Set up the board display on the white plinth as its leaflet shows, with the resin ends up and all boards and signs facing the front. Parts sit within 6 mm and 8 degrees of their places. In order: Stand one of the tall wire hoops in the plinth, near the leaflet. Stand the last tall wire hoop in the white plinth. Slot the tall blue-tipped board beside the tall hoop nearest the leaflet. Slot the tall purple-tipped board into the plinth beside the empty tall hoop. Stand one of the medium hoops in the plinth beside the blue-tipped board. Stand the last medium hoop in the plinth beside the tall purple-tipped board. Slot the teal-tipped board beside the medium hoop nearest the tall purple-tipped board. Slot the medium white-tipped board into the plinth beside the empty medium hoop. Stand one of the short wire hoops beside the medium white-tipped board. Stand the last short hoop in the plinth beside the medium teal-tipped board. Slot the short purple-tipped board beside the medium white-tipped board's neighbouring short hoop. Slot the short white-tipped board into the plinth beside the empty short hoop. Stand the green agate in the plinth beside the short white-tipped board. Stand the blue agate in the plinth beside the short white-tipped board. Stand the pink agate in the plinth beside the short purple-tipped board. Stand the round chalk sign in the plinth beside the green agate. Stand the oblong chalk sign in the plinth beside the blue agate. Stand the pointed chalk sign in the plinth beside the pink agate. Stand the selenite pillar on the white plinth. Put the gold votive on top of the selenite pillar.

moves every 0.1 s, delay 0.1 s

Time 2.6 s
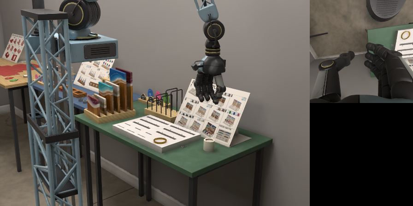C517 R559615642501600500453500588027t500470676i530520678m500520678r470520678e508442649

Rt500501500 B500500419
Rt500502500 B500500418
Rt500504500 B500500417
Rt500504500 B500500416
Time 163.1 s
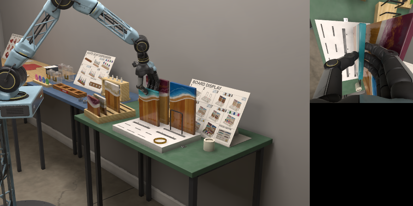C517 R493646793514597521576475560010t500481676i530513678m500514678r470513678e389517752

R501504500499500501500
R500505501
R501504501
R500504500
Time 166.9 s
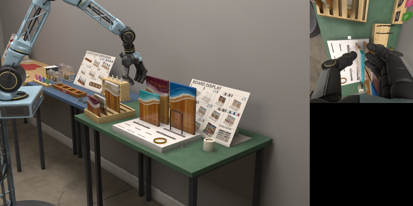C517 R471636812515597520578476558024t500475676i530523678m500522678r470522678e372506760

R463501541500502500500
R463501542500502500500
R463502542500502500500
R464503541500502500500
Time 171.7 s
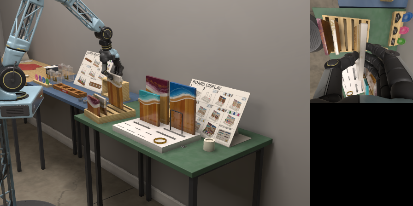C517 R440637846517597520581475553010t500481676i530515678m500514678r470514678e357502773

R531498459500499500500
R532498457
R533498456500499500500
R534498456500499500500
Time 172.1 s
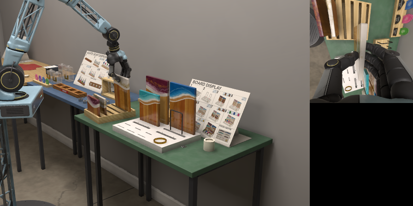C517 R453637828517597520580475554010t500481676i530515678m500514678r470514678e361502767

R534499456499498500500
R533499456
R533500456500499500500
R534500456500499500500
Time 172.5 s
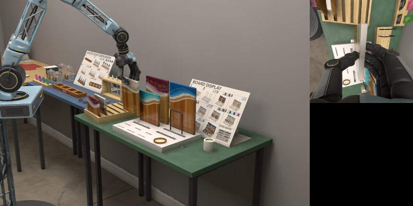C517 R467637810516597520579476556010t500481676i530515678m500514678r470514678e367504761

R534500456
R534500457500499499500
R534500457500498499500
R534500456
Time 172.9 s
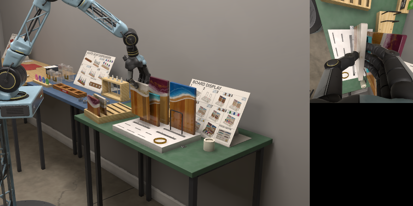C517 R481637791516597520578475557010t500481676i530515678m500514678r470514678e375508754

R534500456500499500500
R533500457500499500500
R534500456
R534501457499499499500
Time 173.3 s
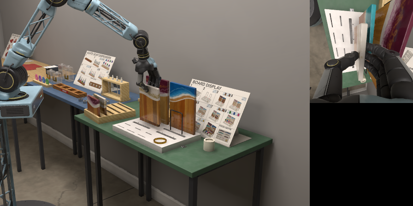C517 R495638773515597520577476559010t500481676i530515678m500514678r470514678e384513746

R536502459
R538502464500499499500m500489496r500489496
R539502471500499500500
R537502479500499500500
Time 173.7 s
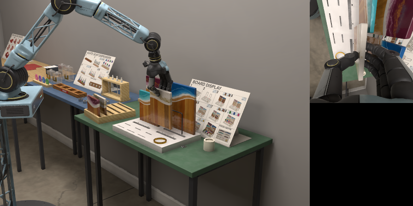C517 R511639757515597520576476560010t500481676i530515678m500514678r470514678e395522739

R532503488
R526504493
R517505497
R509505499
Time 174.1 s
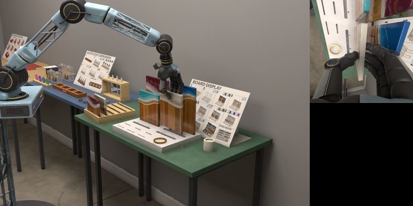C517 R524640751514597520576476561010t500481676i530515678m500514678r470514678e405532736

R503504500
R501501500
hold
hold
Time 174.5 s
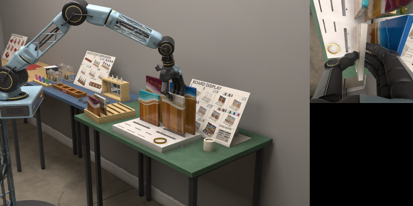C517 R525642751514597520576476561010t500481676i530515678m500514678r470514678e407534736

R499499500
hold
hold
R501500501500499500500
R501503502
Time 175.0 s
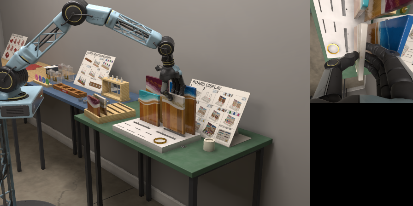C517 R525642751515597520576476561010t500481676i530515678m500514678r470514678e407534736

R501505502500499500500
R501504502500499500500
R501504501
R501505501
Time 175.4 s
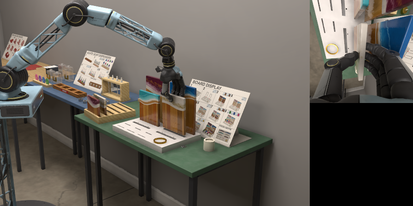C517 R526644752514597520575476562010t500481676i530515678m500514678r470514678e408535736

R500505500
R499504499
R499504499
R500504500
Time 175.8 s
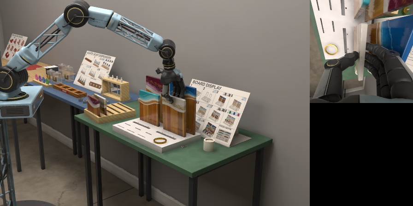C517 R526647752514597520574476562010t500481676i530515678m500514678r470514678e409536736

R501505501
R501504501
R500504501499500500500
R500504500
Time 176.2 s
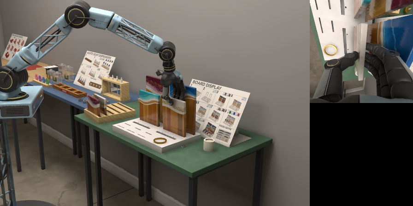C517 R526649752514597520574476562010t500481676i530515678m500514678r470514678e410537736

R500505501499500501500
R501505500
R500505500
R500504500
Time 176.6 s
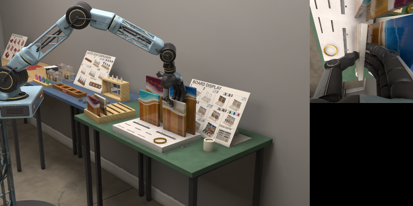C517 R527652753513597519575478563010t500481676i530515678m500514678r470514678e412539736

R499498500
hold
R500499500
hold
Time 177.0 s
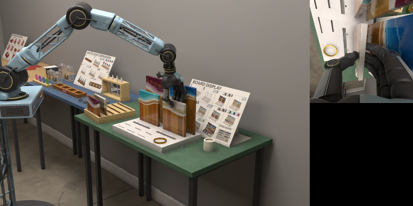C517 R527652753513597519575478563010t500481676i530515678m500514678r470514678e412539736

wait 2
R499498500t500517493i500492497m500491497r500492497
Rt500507498i500497499m500497499r500497499
Rt500499500i500501500m500501500r500501500
R500499500
Ri500501500m500501500
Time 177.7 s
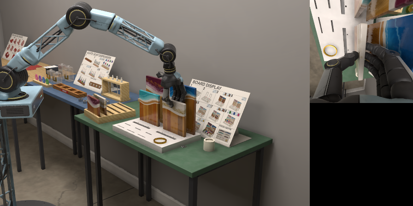C517 R526652753513597519575478563013t500480676i530516678m500516678r470515679e412539736

Rt500500499i500501500r500501500
Rt500498500i500503500m500502500r500503500
Rt500495500i500505500m500506500r500507500
Rt500495500
Rt500497500i500503500
hold
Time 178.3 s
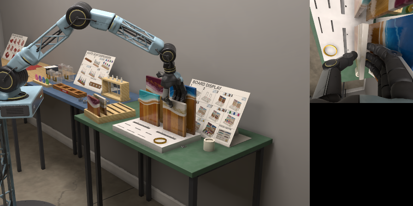C517 R527652753513597519575477563022t500476676i530521678m500521678r470521679e412539736

Rt500501500m500499500r500498500
R500494500t500505500i500497500m500496500r500496500
R500485500t500504499i500498500m500497499r500497499
R499476501t500509497i500495499m500494498r500495498
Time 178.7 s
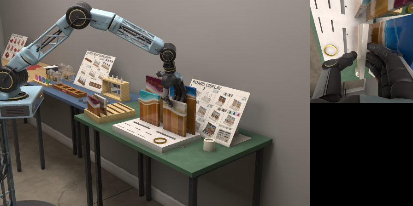C517 R527650753513597519575478563020t500477676i530521678m500520679r470520679e411538737

R497471502t500502500i500498500m500499500r500499500
R491467506501497500500t500503499m500498499r500498499
R484465511502493500500t500497501i500501500m500501500r500501500
R480465517502489500500t500498501i500500501m500501500r500501500
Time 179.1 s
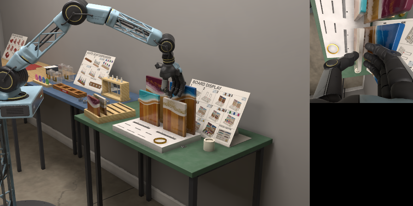C517 R524638755513597520573477565013t500481675i530518678m500517677r470517677e407534737

R481468524502487499500r500501501
R486473533503485499500m500501501
R491476539503484500500i500500499
R497481544503483500500i500500499
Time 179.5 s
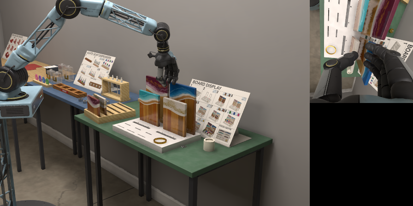C517 R517625766510596526558473577016t500479676i530519679m500518678r470519678e400526737

R502485550504482499500
R503491551504481499500
R503496549504481500500
R502500548504481499500
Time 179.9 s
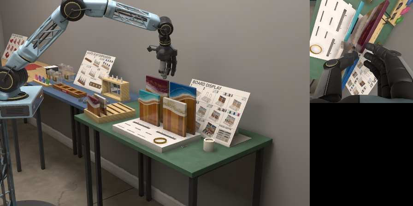C517 R517619787504595532536469588017t500479676i530519678m500519678r470519678e403529741

R501505547504481499500
R499510545504481499500
R499514544504481499500
R497518542504482499500
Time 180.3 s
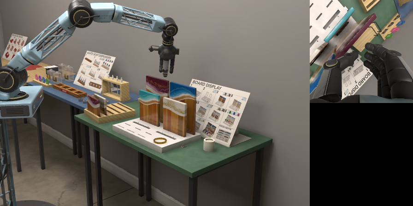C517 R517622806495593536510464593017t500479676i530519678m500519678r470518678e411537746

R496523542504482499500
R495527542505481498500
R495530542505481498500
R494531542504482499500
